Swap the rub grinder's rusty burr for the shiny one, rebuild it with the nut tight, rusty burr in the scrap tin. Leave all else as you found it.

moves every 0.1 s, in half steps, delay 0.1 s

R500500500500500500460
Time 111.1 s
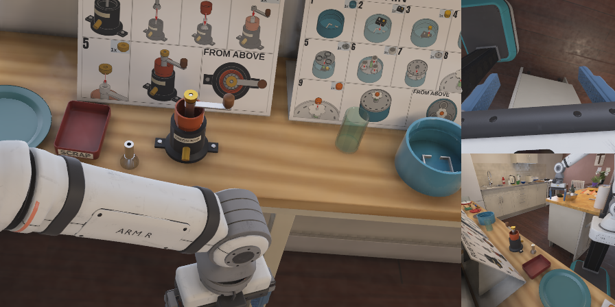C551 R516708347500600499595500532110e435608324

R499500508500504500460
R498500525500508500460
R495500551500516500460
R493498579500524500460
R491498599500532500462
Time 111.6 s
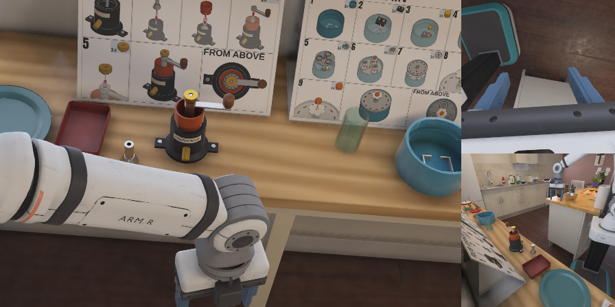C551 R515708353500600499597500524076e436608326

R490498610500536500500
R489500613501538502500
R491500614503538500500
R491500614503538500500
R491498614502536499500
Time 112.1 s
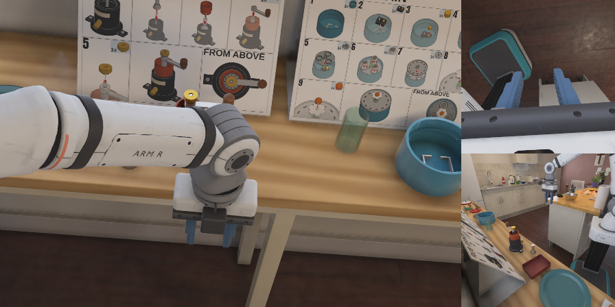C551 R513708381500600499600500493042e440611335

R491498614501536502500
R489498613501538502500
R489500613501538502500
R488500614502538499500
R489498615502536499500
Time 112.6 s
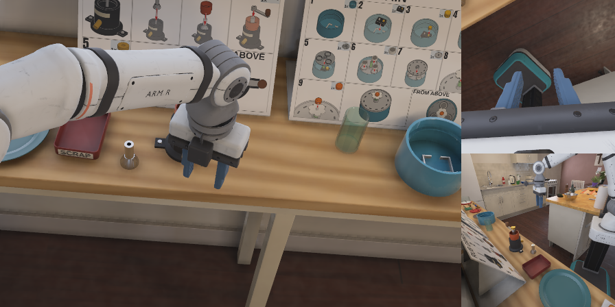C551 R510707409500600499592500462042e445616348

R491498614500536500500
R492498613501538502500
R491500614501538502500
R489500613503538500500
R489500613502536499500
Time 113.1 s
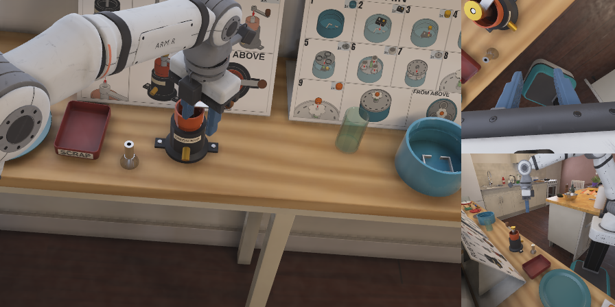C551 R507707438500600499575500434042e450626365

R489500613500536500500
R489498613500536500500
R492504597501534502500
R495512569502530499500
R498520538502522499500
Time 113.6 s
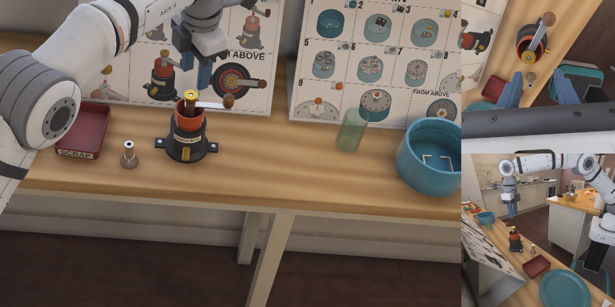C551 R504707464500600500552500414042e454644384

R498524520502516499500
R499522508501510502500
hold
hold
hold
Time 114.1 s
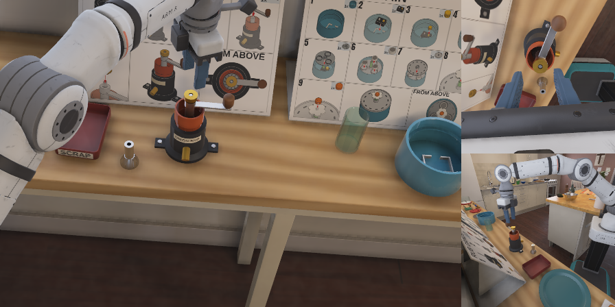C551 R504712468500600500542500409042e455651389

hold
R500502500500504500500
R499504498500510500500
R499508496500518500500
R498514494500524500500
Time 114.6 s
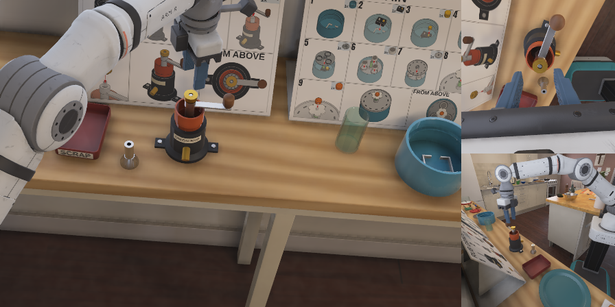C551 R504712468500600500538500408042e455651389

R498522494500524500500
R496532495500518500500
R499542498500510500500
R500548500
R502542499
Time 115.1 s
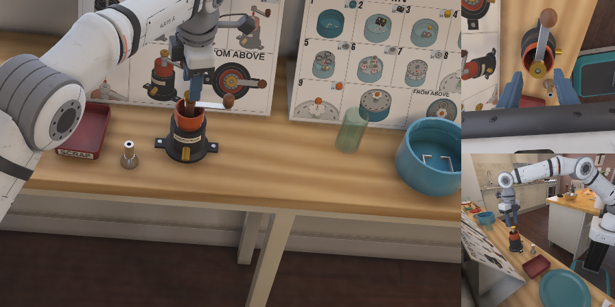C551 R503720467500600500524500403042e454649388

R500528500
R499512498
hold
hold
R500498500500500500460
R500500500500500500460
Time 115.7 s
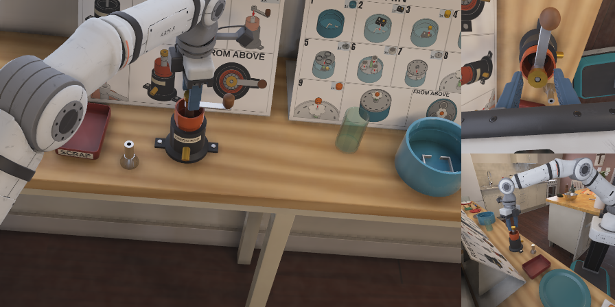C551 R503725467500600500524500403042e455651389

R500500500500500500460
R500500500500500500460
hold
hold
R502498499500494500500
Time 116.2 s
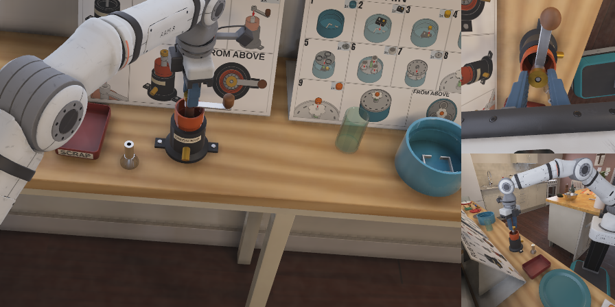C551 R503725467500600500524500403025e455651389

R502498499502456499500
R502498499502414499500
R502498499502388499500
R502498499502382499500
R502498499502382499500
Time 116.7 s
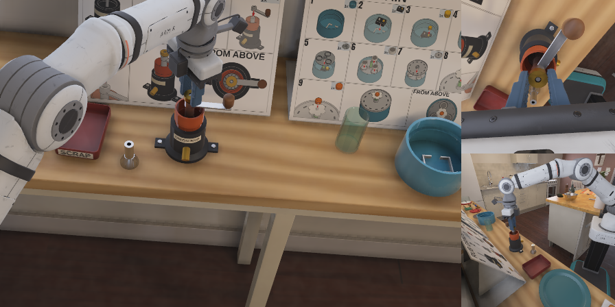C551 R503725467500600500566500425025e455651389

R502498499502382499500
R502498499502382499500
R502498499502382499500
R502498499502382499500
R502498499500382497500
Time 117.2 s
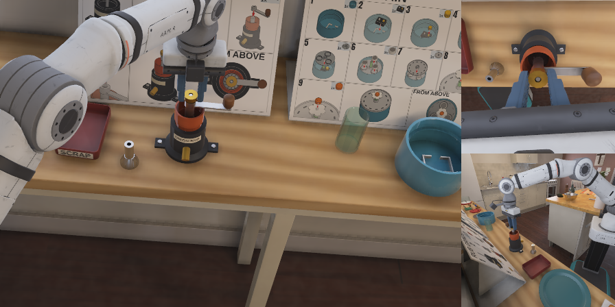C551 R503725467500600500599500517025e455650388

R502498499500382497500
R500498500500382497500
R500498500502382499500
R500498500502382499500
R500498500502382499500
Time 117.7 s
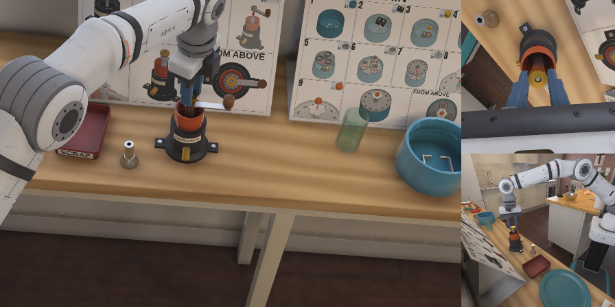C551 R503725467500600500538500593025e455651389

R500498500502382499500
R502498499502382499500
R500498497502390499510
R500498497503428500500
R500498497501470502500
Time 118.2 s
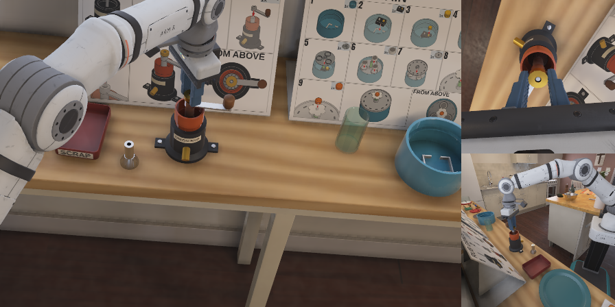C551 R503725467500600499442501582025e455651389

R500500500500494500500
hold
hold
R500498500
hold
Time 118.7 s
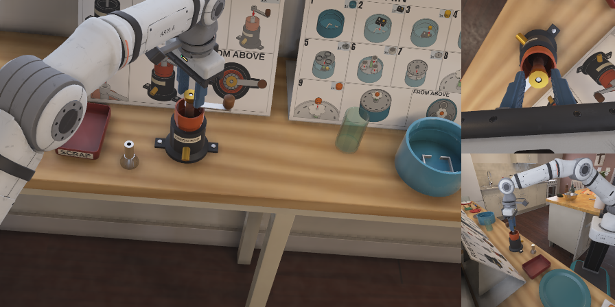C551 R503725467500600500432500573035e455651389

hold
hold
R500500500500546500500
R500500500500592500500
R500500500500618500500
R500498500500618500500
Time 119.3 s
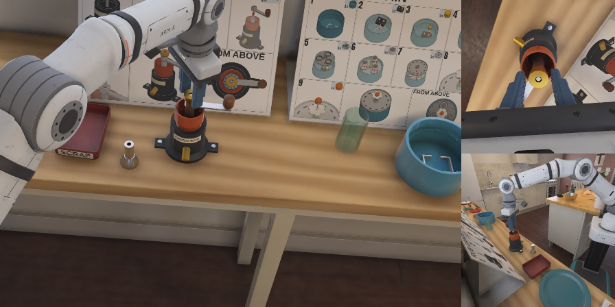C551 R503725467500600500456500590035e455651389

R500498500500620500500
R500500500500620500500
R500500500500620500500
R500500500500620500500
R500498500501620502500
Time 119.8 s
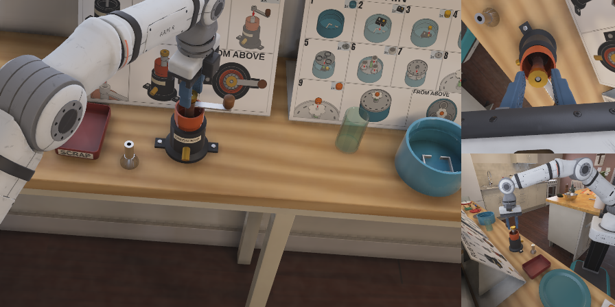C551 R503725467501600500554500584035e455650389

R499500498500618503500
R500500497498618501500
R502500499498620501500
R500500500500620500500
R500500500500620500500
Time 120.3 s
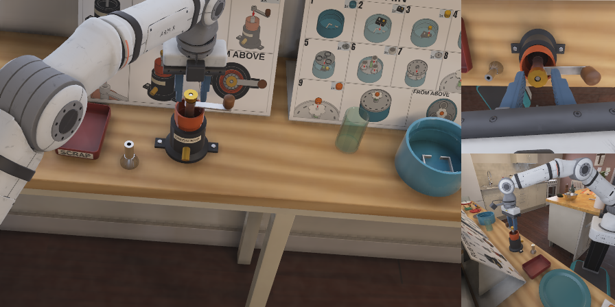C551 R503725467500600500600500497035e455651389

R500500500500618500500
R500500500500620500500
R500498500501620502500
R500498500501620502500
R500500500498618501500
